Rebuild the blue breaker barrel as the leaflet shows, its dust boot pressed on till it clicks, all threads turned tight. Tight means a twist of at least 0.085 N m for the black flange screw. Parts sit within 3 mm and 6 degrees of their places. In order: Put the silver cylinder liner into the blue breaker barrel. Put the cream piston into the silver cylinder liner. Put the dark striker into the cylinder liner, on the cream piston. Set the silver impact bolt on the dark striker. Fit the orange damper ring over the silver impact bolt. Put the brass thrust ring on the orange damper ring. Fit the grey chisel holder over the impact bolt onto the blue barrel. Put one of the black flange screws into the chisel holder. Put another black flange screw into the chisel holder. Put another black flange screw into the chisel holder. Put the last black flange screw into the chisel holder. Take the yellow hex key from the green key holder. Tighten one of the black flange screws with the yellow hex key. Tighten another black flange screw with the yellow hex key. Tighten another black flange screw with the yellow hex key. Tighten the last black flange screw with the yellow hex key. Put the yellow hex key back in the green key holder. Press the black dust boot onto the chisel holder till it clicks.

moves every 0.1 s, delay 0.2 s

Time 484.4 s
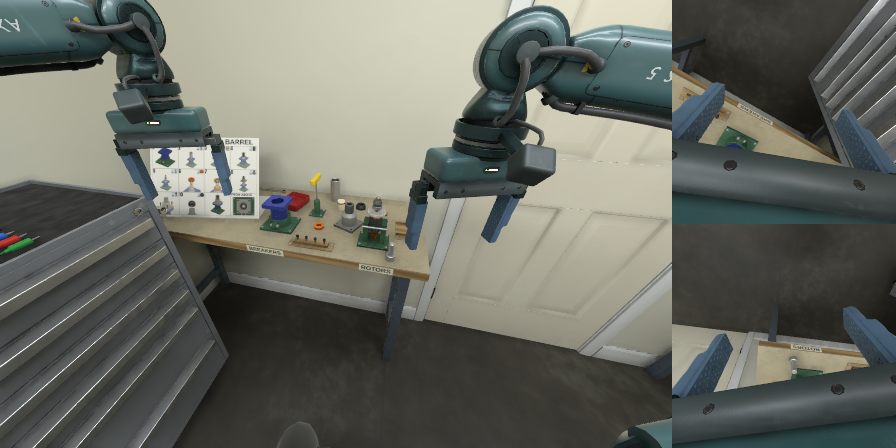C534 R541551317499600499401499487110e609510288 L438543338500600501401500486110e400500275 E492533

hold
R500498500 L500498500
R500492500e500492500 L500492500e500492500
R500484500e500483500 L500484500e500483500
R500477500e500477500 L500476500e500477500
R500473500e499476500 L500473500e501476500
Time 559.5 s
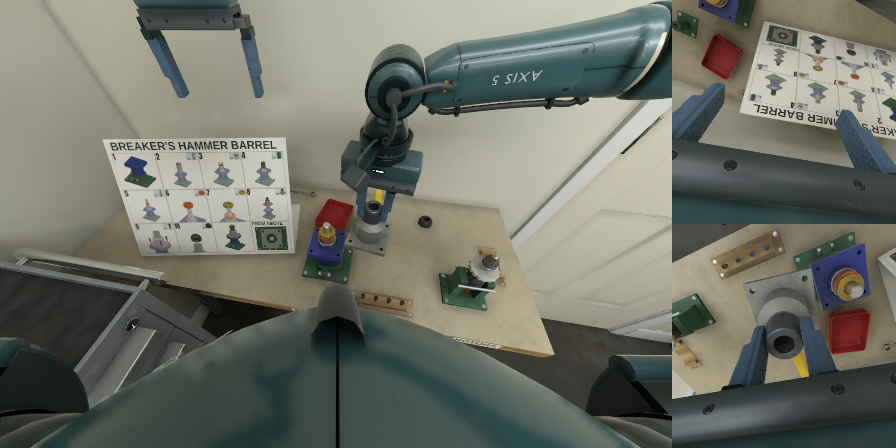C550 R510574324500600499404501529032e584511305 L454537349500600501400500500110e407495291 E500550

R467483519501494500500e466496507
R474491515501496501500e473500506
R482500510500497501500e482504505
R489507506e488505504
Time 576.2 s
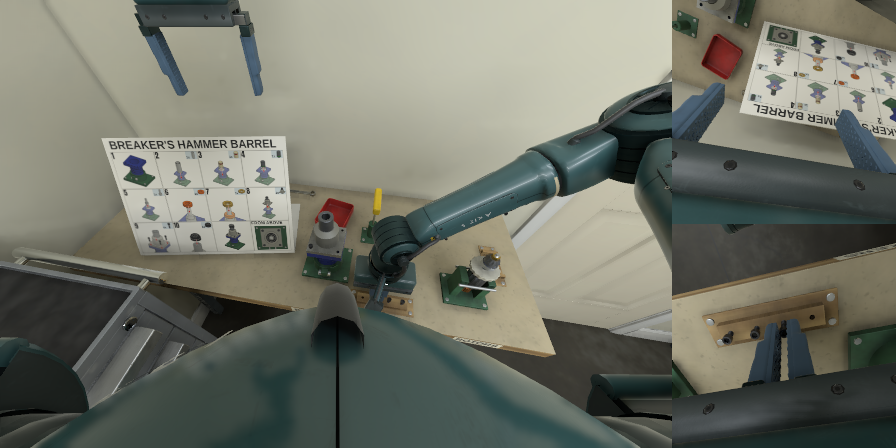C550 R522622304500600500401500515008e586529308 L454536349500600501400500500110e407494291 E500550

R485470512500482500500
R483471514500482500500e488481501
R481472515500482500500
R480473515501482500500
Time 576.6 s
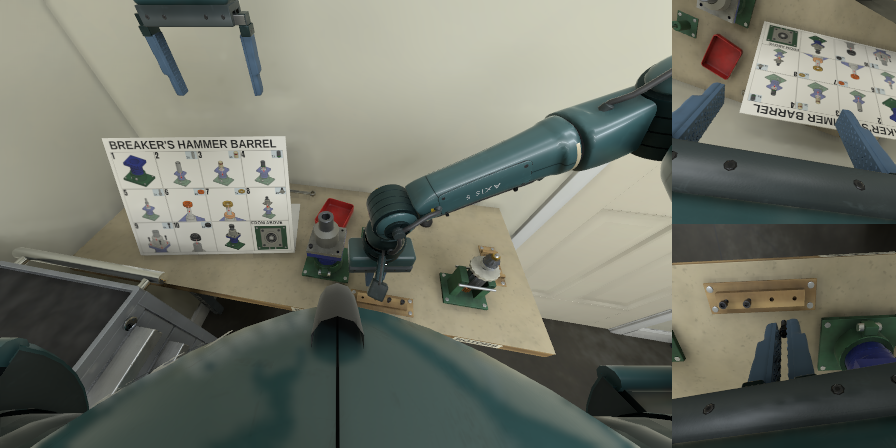C550 R516609308500600500400500491008e583521308 L454536349500600501400500500110e407494291 E500550

R480473516501482500500
R480474516500482499500
R480475517500482499500
R481479515500484500500
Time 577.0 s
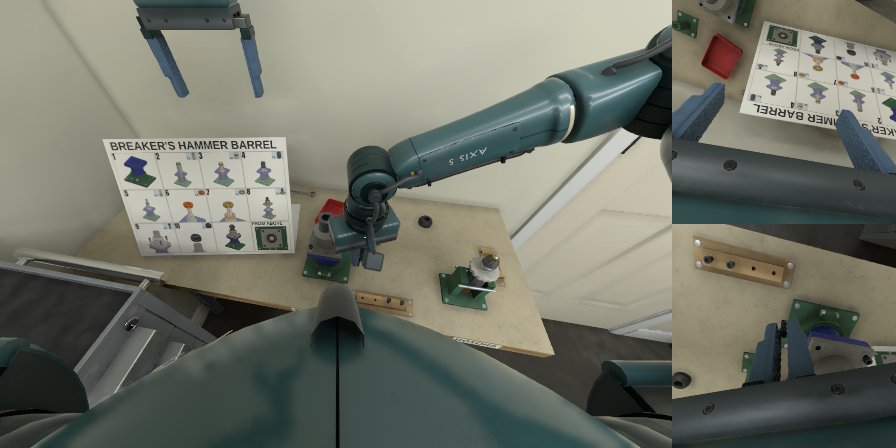C550 R509599314500600500405500468008e577517309 L454536349500600501400500500110e407494291 E500550

R484486513500487500500
R488495509500491500500
R494504505500493500500
R498508502
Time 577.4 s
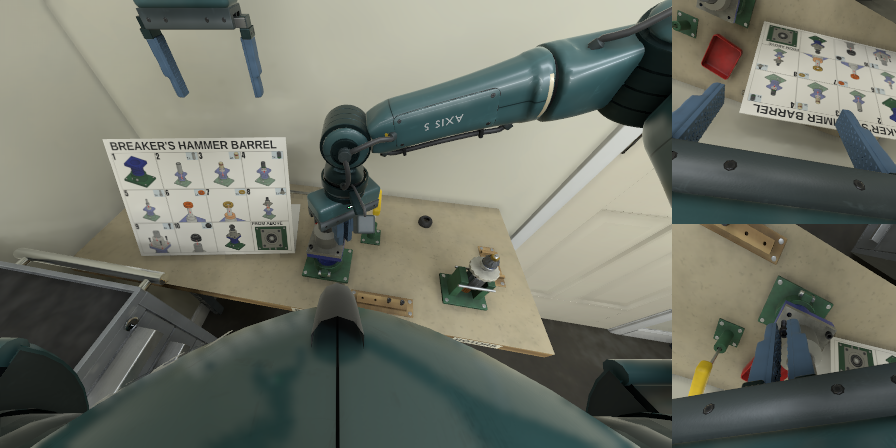C550 R501592320501600500415500447008e572516310 L454536349500600501400500500110e407494291 E500550

R500509500501498500500
R500507500
R500505500500500500500
hold
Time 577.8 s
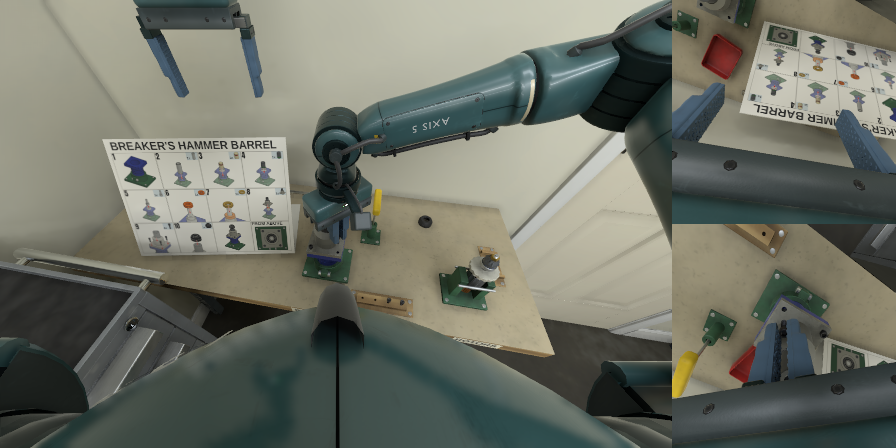C550 R501595321501600501417501444008e571518310 L454536349500600501400500500110e407494291 E500550

hold
hold
R500512500
R500523500500500501500
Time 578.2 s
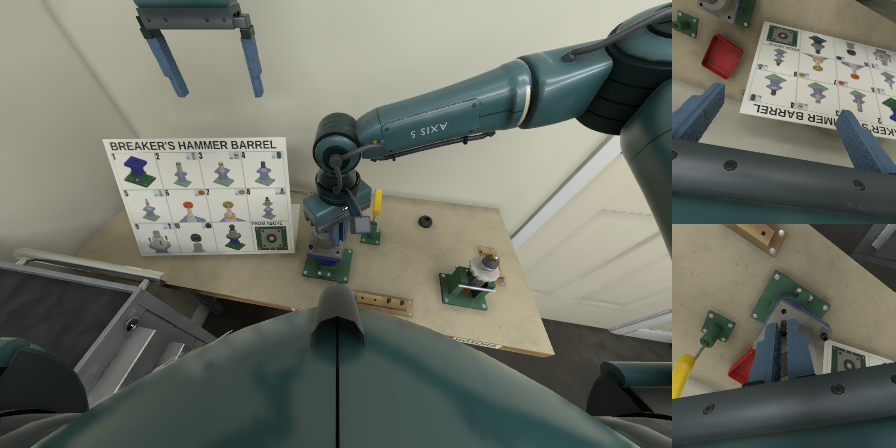C550 R501596321500600500417501444008e571518311 L454536349500600501400500500110e407494291 E500550

R500525500
R501517500
R500512500
R500509500
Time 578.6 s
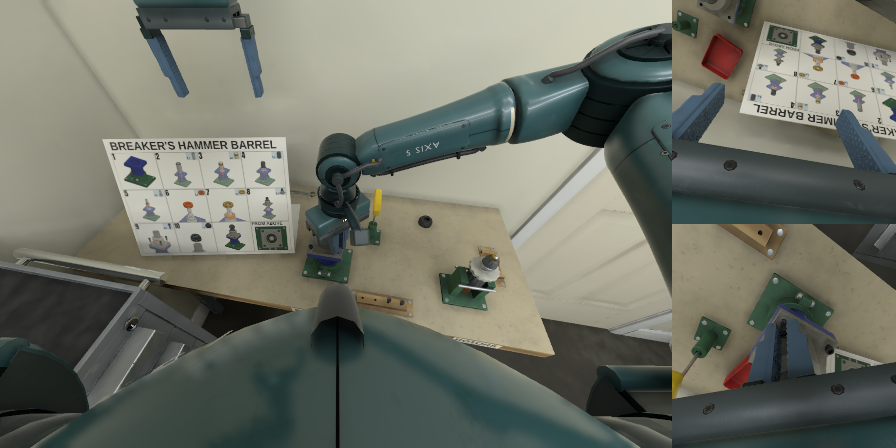C550 R501604321500600500417500444008e570523312 L454536349500600501400500500110e407494291 E500550

R500505500
hold
hold
R499500499499500500512
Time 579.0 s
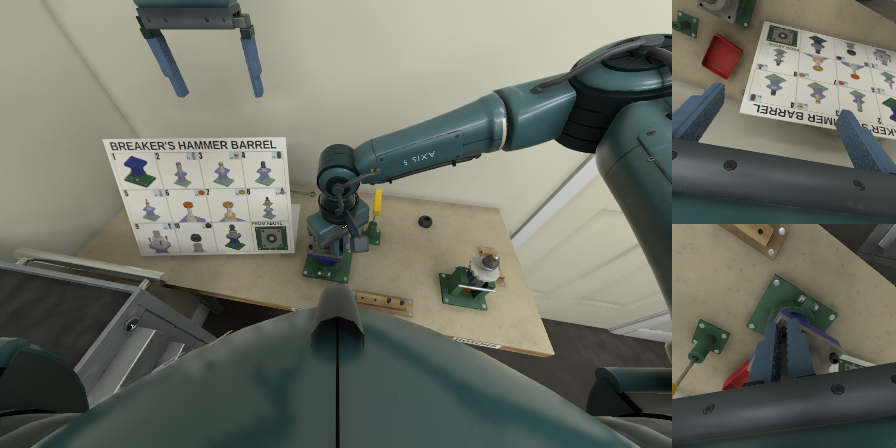C550 R501607321500600501417500444008e570524312 L454536349500600501400500500110e407494291 E500550

hold
hold
hold
R501499500500501500500e501495499
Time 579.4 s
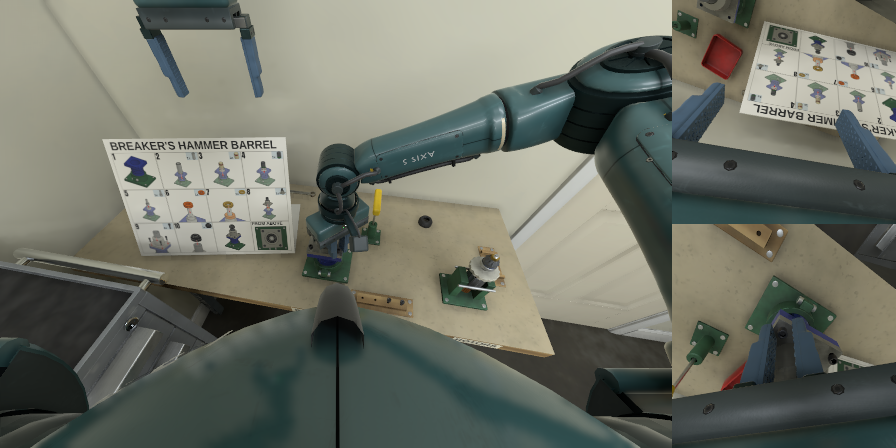C550 R501607321500600500417500444020e570524312 L454536349500600501400500500110e407494291 E500550

R501493500500507500500
R502487499500515500500
R505488497500523500500
R508494495500529500500
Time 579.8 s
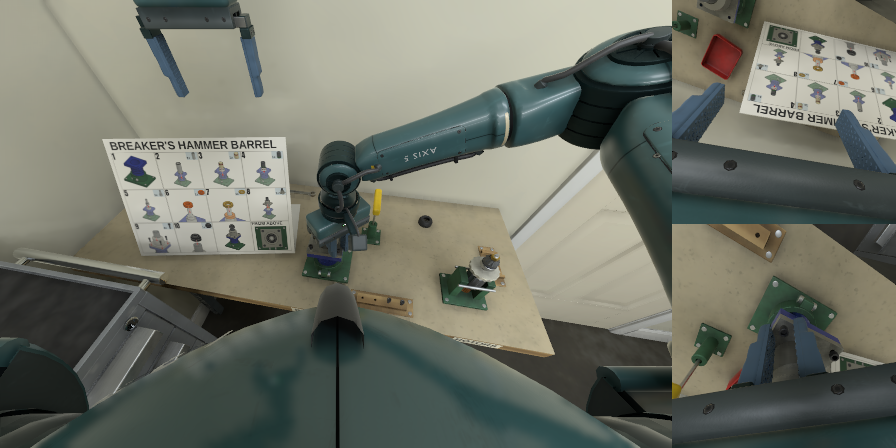C550 R501604320500600500412500453020e570522311 L454536349500600501400500500110e407494291 E500550

R512500493500539500500
R515503490500548500500e511492496
R517506489500554501500e511491495
R517507489500556501500
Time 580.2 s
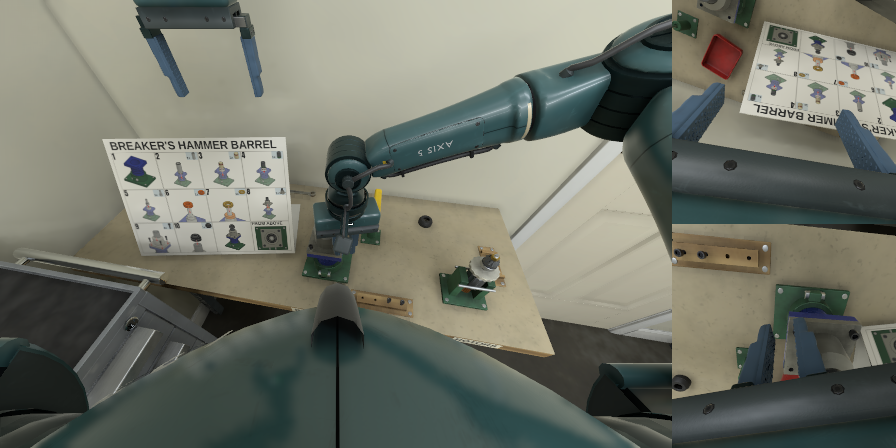C550 R506603317500600500400500506020e574519310 L454536349500600501400500500110e407494291 E500550

R516508489500556500500
R516508490500555500500
R516508490500556500500e509496496
R516509490500556500500e509495496
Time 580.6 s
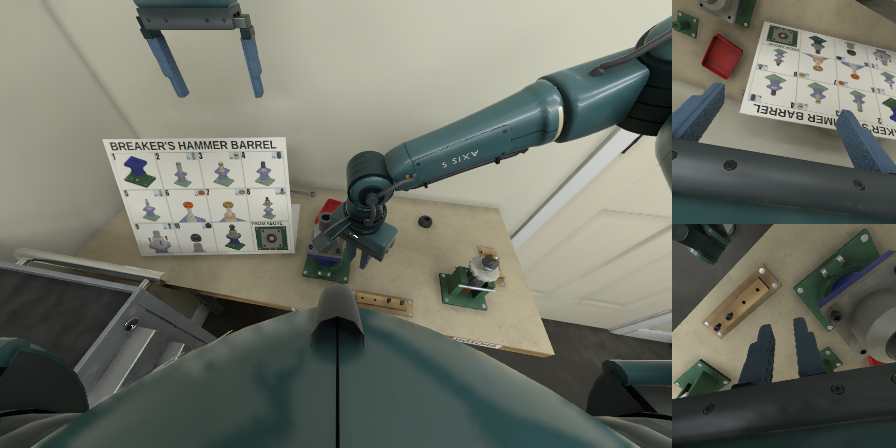C550 R514607312500600500443500582020e579517308 L454536349500600501400500500110e407495291 E500550

R515509490500556500500
R515510489500556500500
R515510490500556500500
R515510490500556501500e511502496
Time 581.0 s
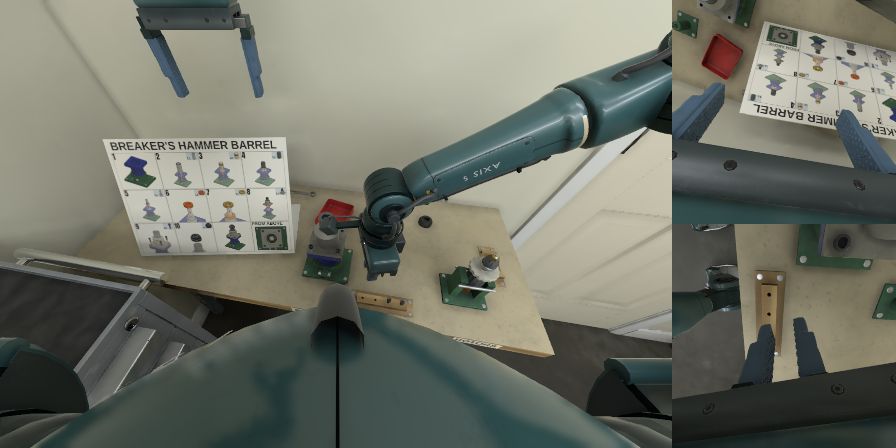C550 R520611308500600500520500598020e583517307 L454536349500600501400500500110e407494291 E500550

R515511490500556501500e512503496
R515511490500556500500e511507497
R513513490500556500500e516521498
R512514492500555500500e518526497
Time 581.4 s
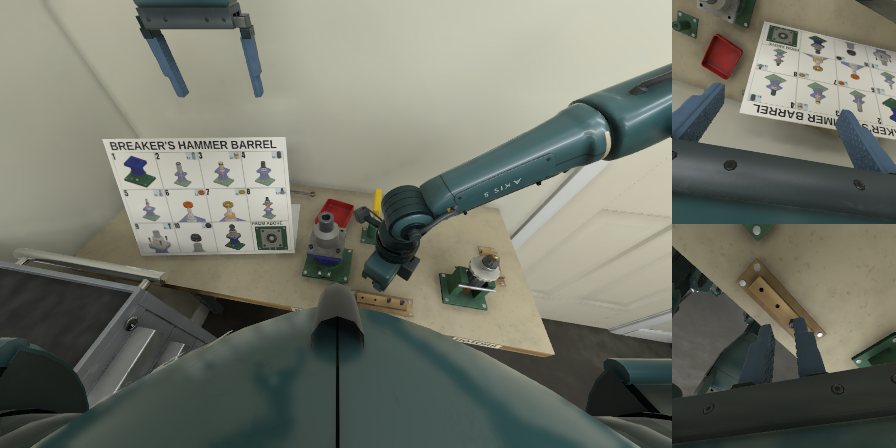C550 R526615304500600500585500553020e588519305 L454536349500600501400500500110e407495291 E500550

R509516494500553500500e513523498
R505516497500547500500e507519499
R502513499500529500500e501511501
R501509500e500507501
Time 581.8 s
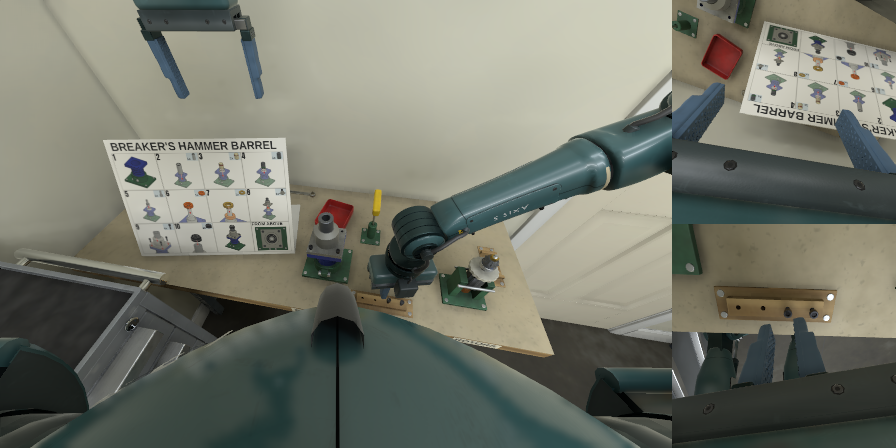C550 R529622302500600500599500486020e593528305 L454536349500600501400500500110e407494291 E500550

R500505500e500503501
R500503499500500500500e498501501
Re500501500
hold
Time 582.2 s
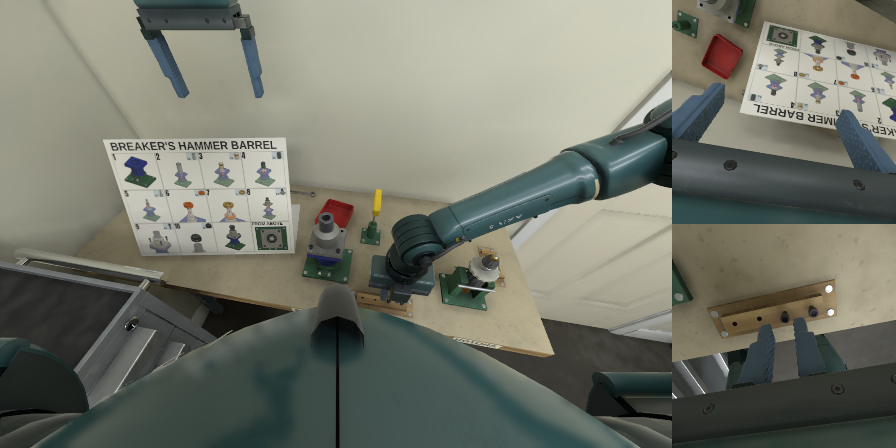C550 R530624302500600500598500482020e593530305 L454537349500600501400500500110e407495291 E500550

hold
hold
R501506502
R502511503e504513499
R502513502e504516499
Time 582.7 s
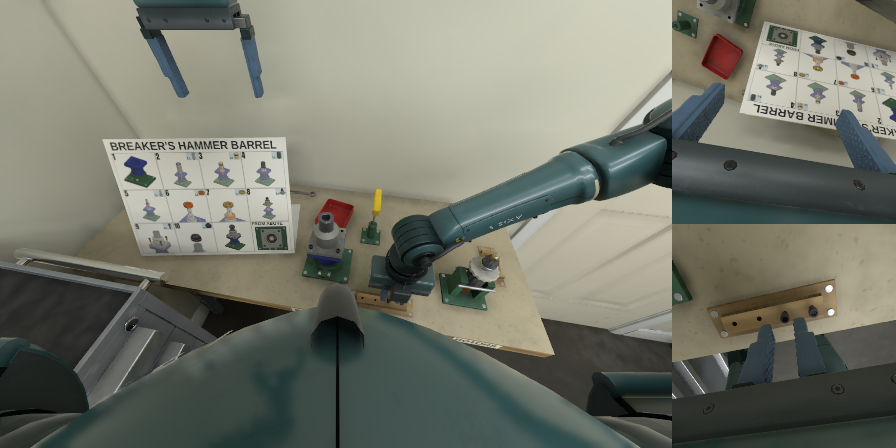C550 R530624302500600500598500482020e593531305 L454536349500600501400500500110e407494291 E500550

R501511501e503515499
R500507500
hold
hold
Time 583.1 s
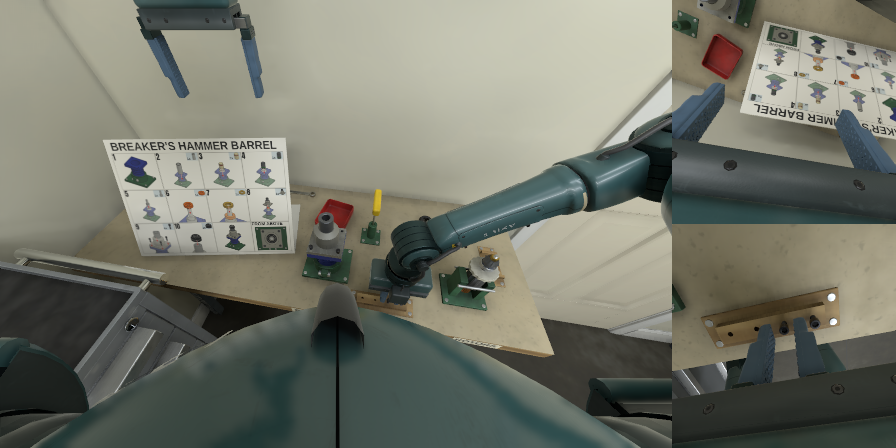C550 R530630303500600500598500482020e595537304 L454537349500600501400500500110e407495291 E500550

hold
R500500500500500500480
hold
hold
hold
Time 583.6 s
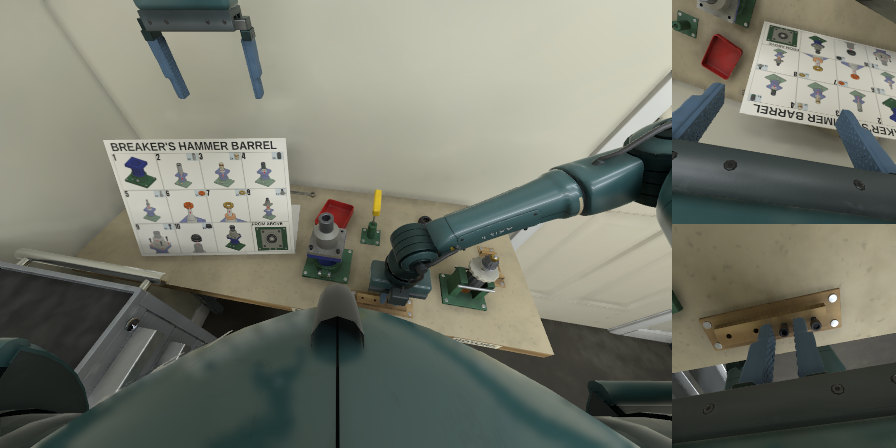C550 R530630303500600500598500482009e595537304 L454537349500600501400500500110e407495291 E500550

hold
hold
R500493500
R500480500500501500500
R497471504500504500500
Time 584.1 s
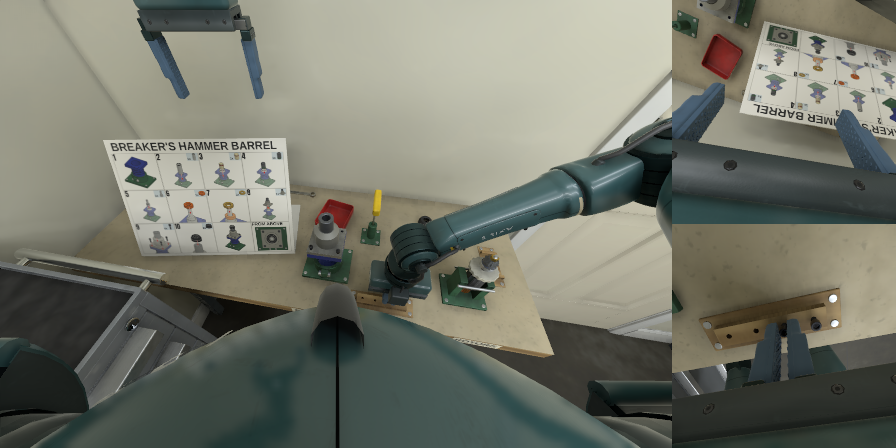C550 R530628303500600500598500482008e595537304 L454537349500600501400500500110e407495291 E500550

R492470510500509500500
R486471518500514500500e492483503
R481470524500518500500e485483506
R478470528500519500500e482486507
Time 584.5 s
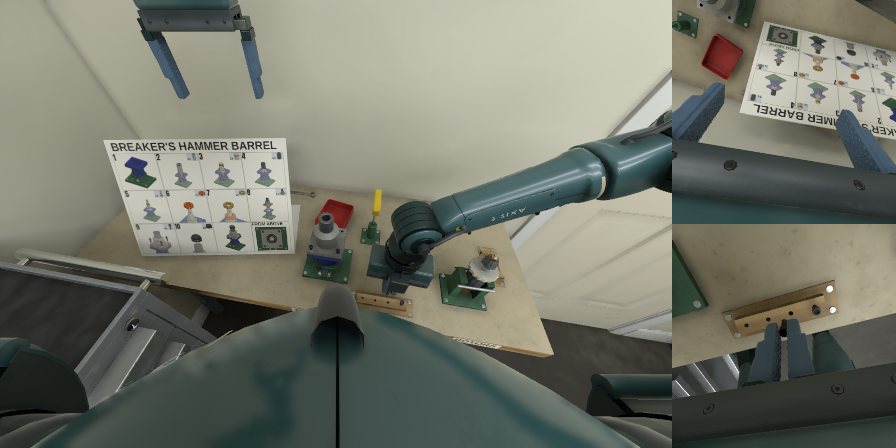C550 R526615308500600500594500467008e595530304 L454537349500600501400500500110e407495291 E500550

R476470530500520500500e482487507
R476471531500520500500e479488507
R475471532500520500500e478487507
R475473532500519500500
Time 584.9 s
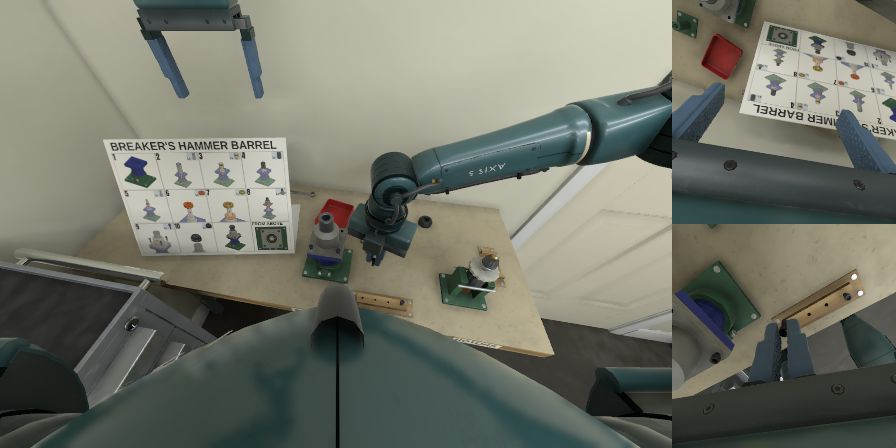C550 R516602320500600500581500441008e587524307 L454536349500600501400500500110e407494291 E500550

R474475532501519500500
R477480529501517500500
R482488523501513500500
R488497515500509501500
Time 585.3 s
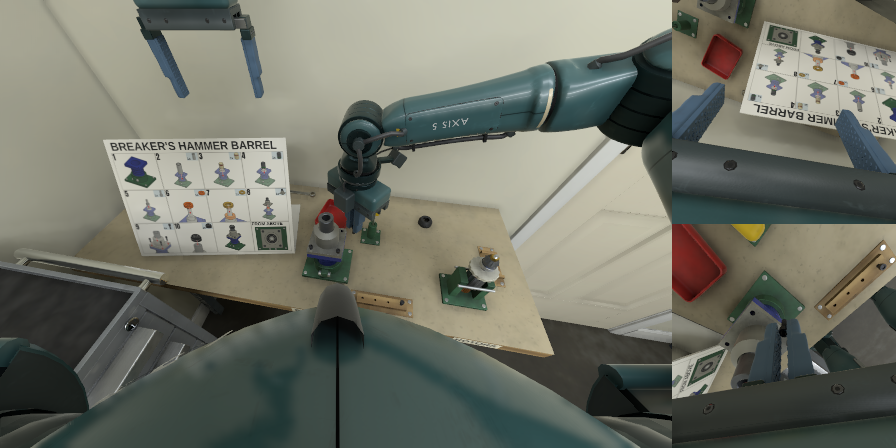C550 R506592333500600500563500423008e576520310 L454537349500600501400500500110e407495291 E500550

R494505508500506501500
R498508503500504500500
R500509501
R500507500
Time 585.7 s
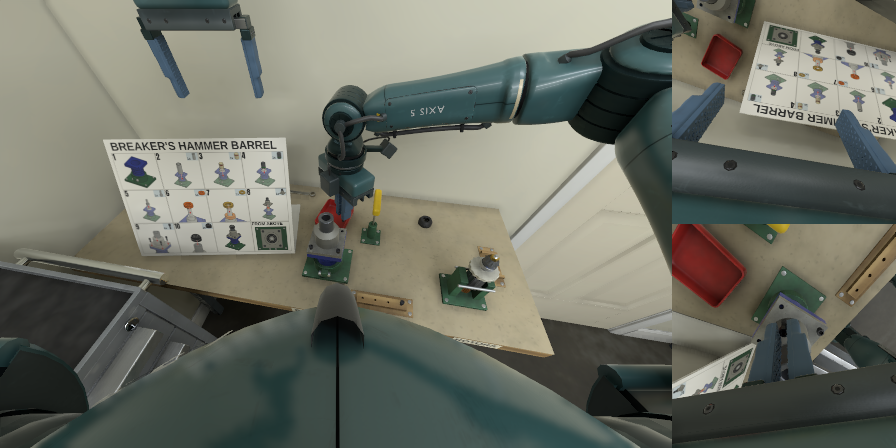C550 R504594336500600500557500418008e572521311 L454537349500600501400500500110e407495291 E500550

R500505500
hold
hold
hold
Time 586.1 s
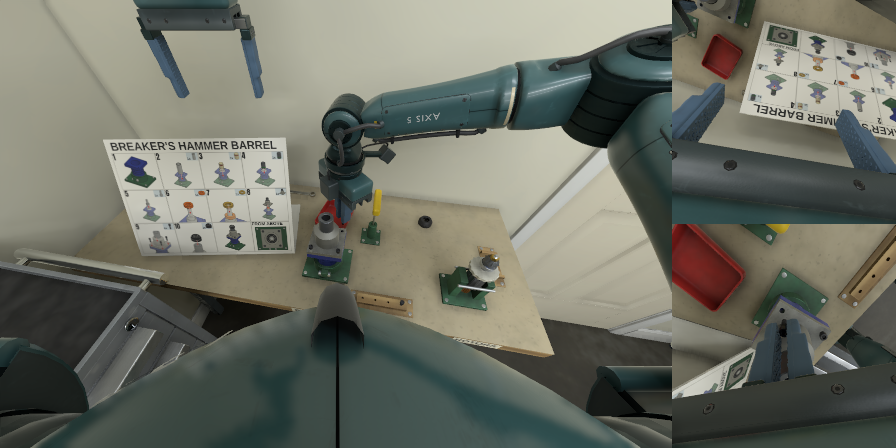C550 R504596336500600500557500418008e571522311 L454537349500600501400500500110e407495291 E500550

R499512500
R499523501
R499524501
R500518501
R500512500
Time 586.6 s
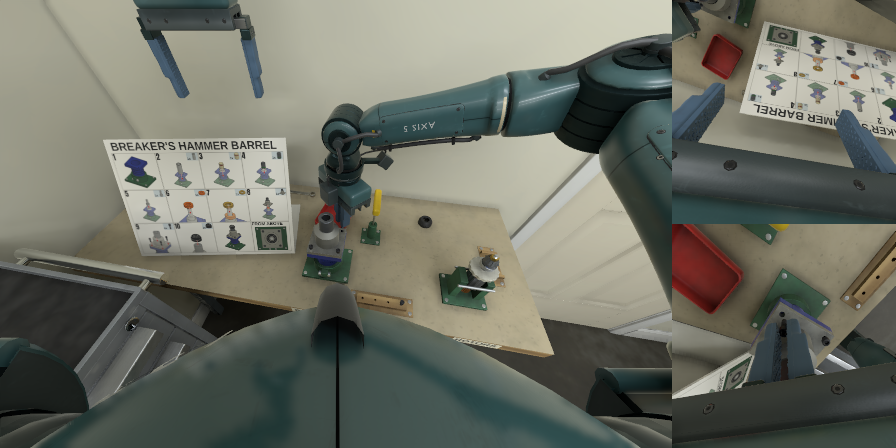C550 R503603336500600499557500418008e570526312 L454537349500600501400500500110e407495291 E500550

R501515500
R501515499
hold
hold
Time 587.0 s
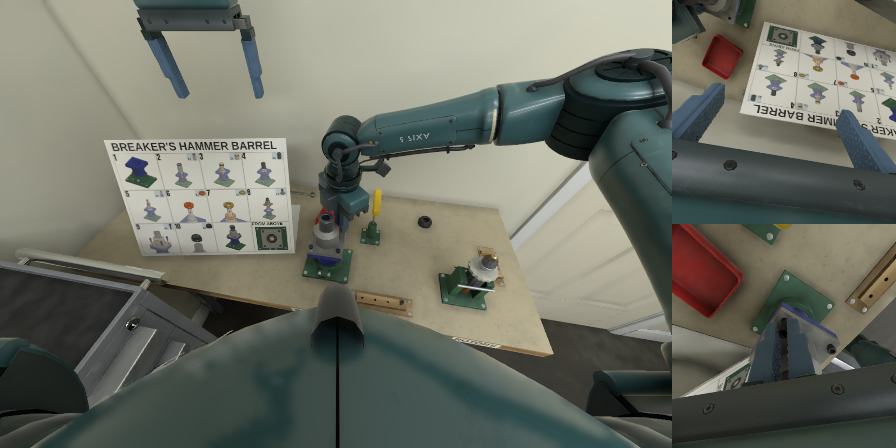C550 R503604337500600500556500417009e570527313 L454537349500600501400500500110e407495291 E500550

R500504499
R500500499
R500499499
R500498499
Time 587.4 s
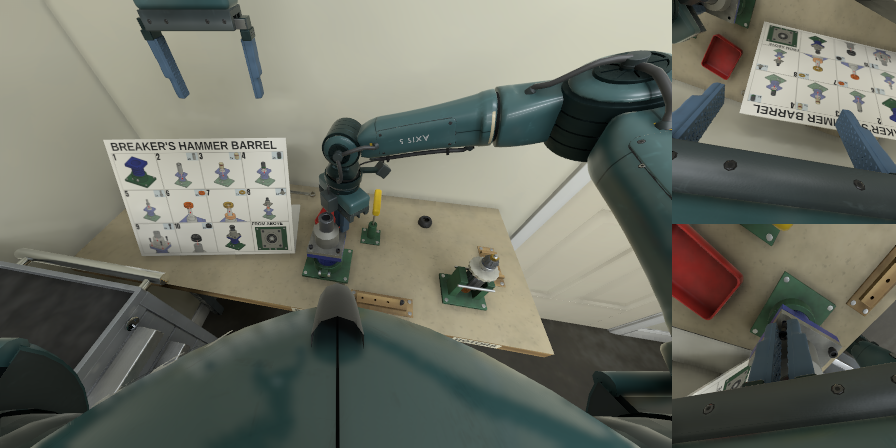C550 R503604336500600500557500418008e570527312 L454537349500600501400500500110e407495291 E500550

hold
hold
hold
R501500500497500504500
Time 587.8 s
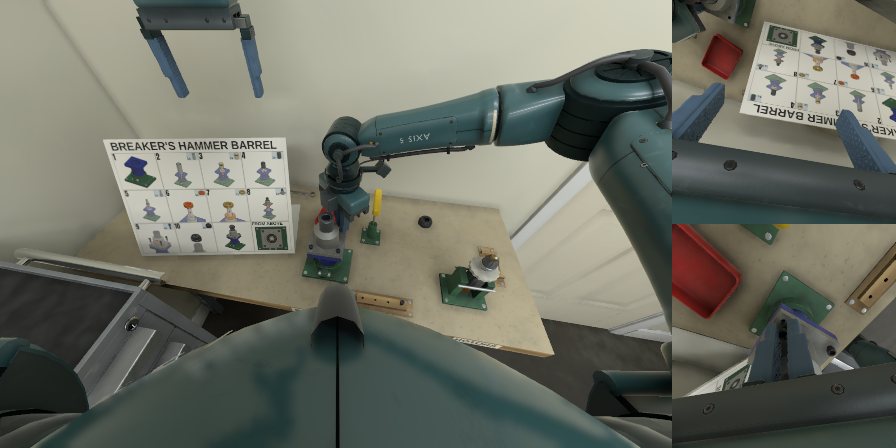C550 R503604336500600500557500418008e570527312 L454537349500600501400500500110e407495291 E500550

R501500500494500507500
R501502500495500506500
R500503500
R500503500
R500504500
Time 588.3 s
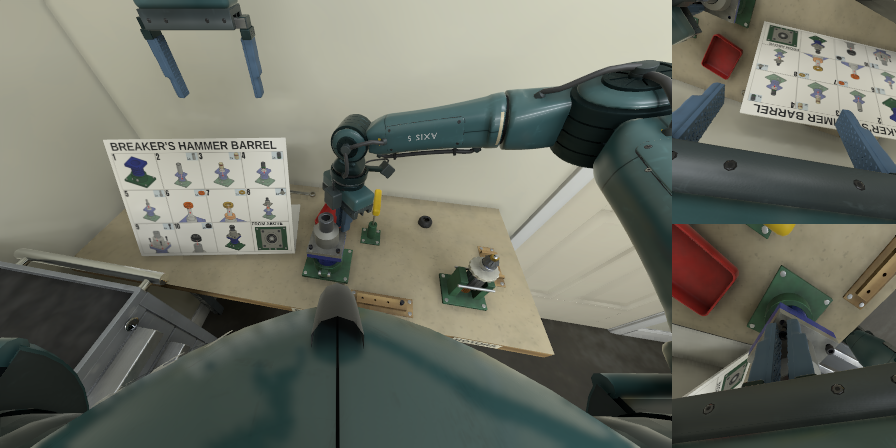C550 R503604336493600494557499418008e574529312 L454537349500600501400500500110e407495291 E500550

R500508500
R500510500
R500511500
hold
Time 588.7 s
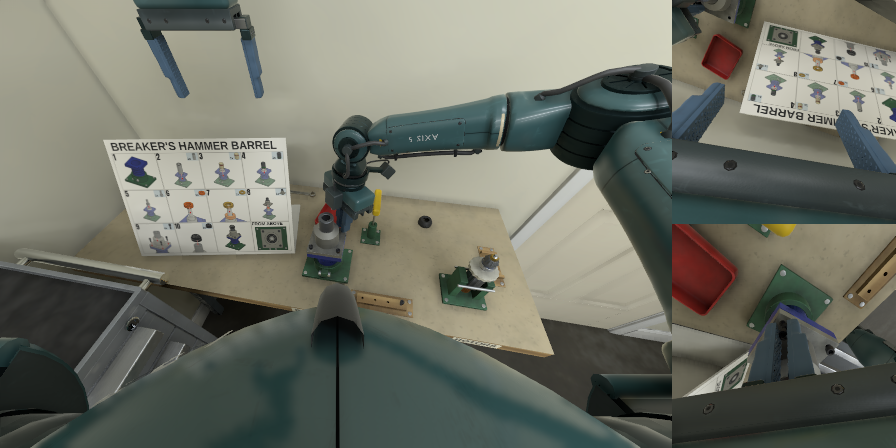C550 R503605337492600494557500418009e574530312 L454537349500600501400500500110e407495292 E500550

hold
hold
R500505499
R500500499
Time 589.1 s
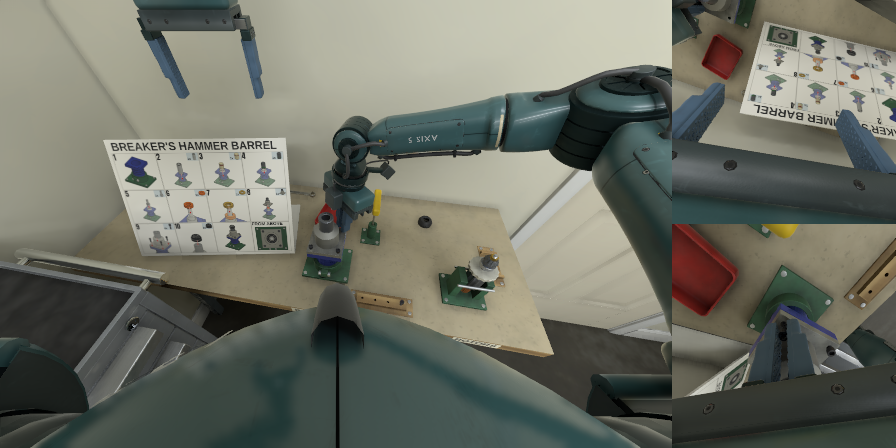C550 R504605337493600494557499418008e574530312 L454537349500600501400500500110e407495292 E500550

R500499499
R499498499
hold
hold
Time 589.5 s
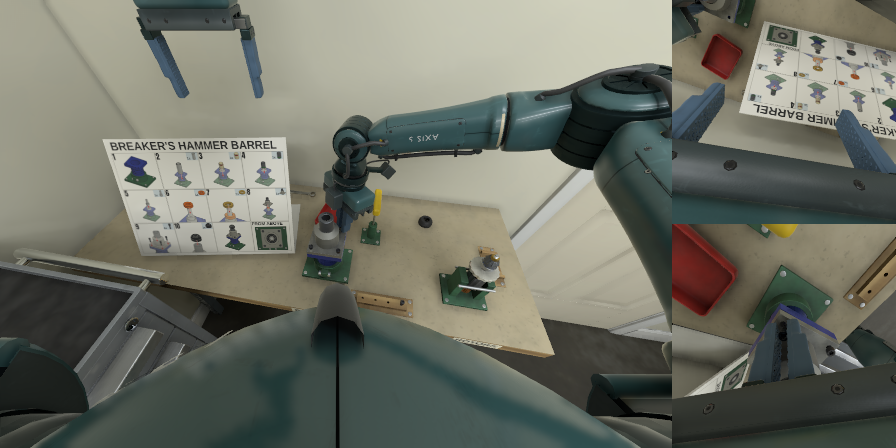C550 R504604336493600494557499418008e574529312 L454537349500600501400500500110e407495291 E500550

R500500501
hold
hold
R500501499
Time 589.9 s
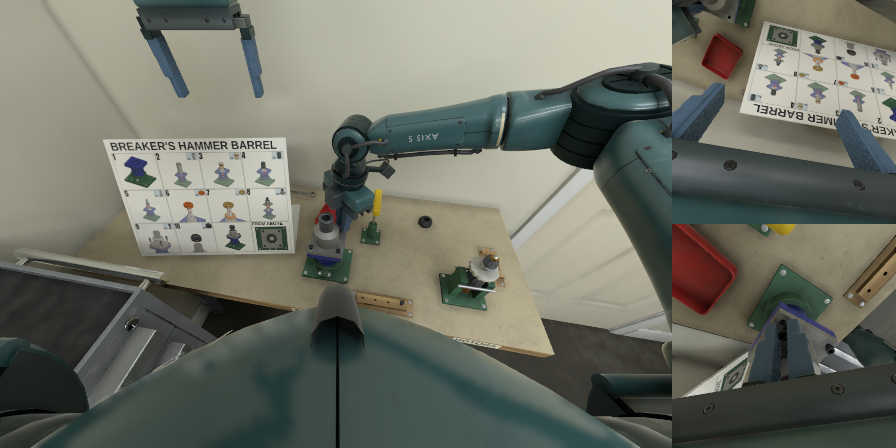C550 R503604336493600494557499418008e574529312 L454537349500600501400500500110e407494291 E500550

R501502499
R501502499
hold
hold
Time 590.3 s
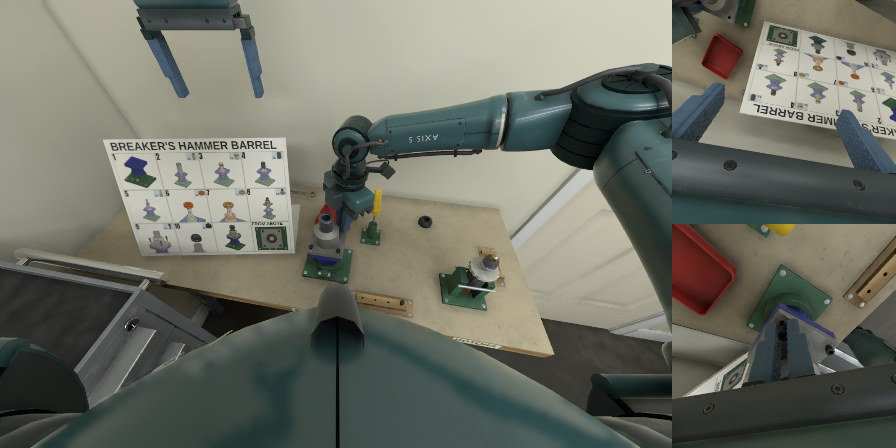C550 R504605336493600494557499418008e574530312 L454537349500600501400500500110e407495291 E500550

hold
R500501500
R500502500
R500503500
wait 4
R500502499
hold
R499502500
hold
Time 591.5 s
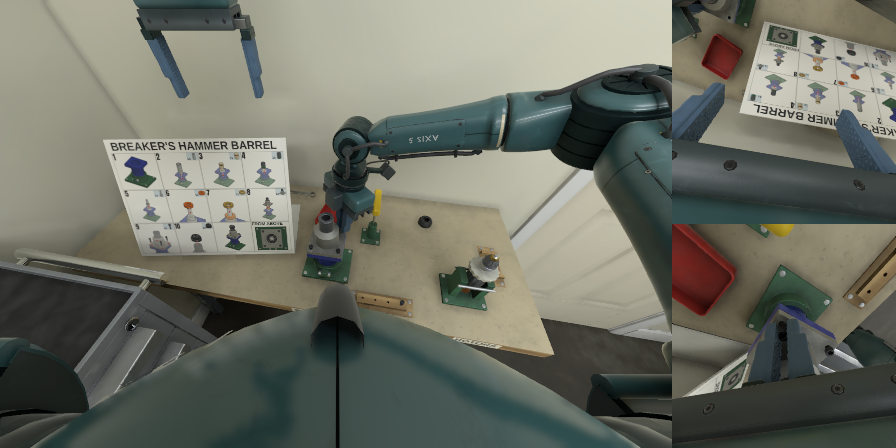C550 R504605336493600494557499418008e574530312 L454537349500600501400500500110e407495291 E500550

R499503500
R500503501
R500502502
R501502501
hold
